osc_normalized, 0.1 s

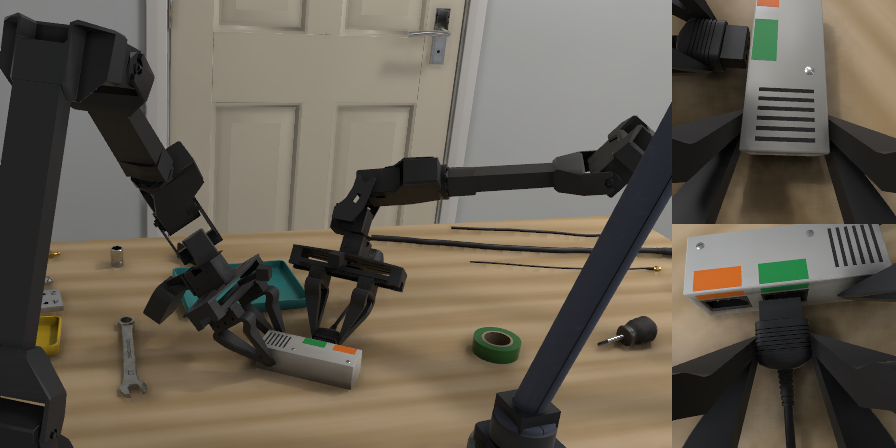R 298 80 20, -47 41 -78, 66 75 0, 30. L 285 160 16, -41 -50 -76, -77 64 0, 41. Camera -527 455 535, 85 -38 -37, -38 -92 8

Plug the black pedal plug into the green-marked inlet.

[-0.001, 0.008, 0.000, 0.000, 0.000, 0.000, 0.24, 0.000, 0.000, 0.000, 0.000, 0.000, 0.000, 0.05]
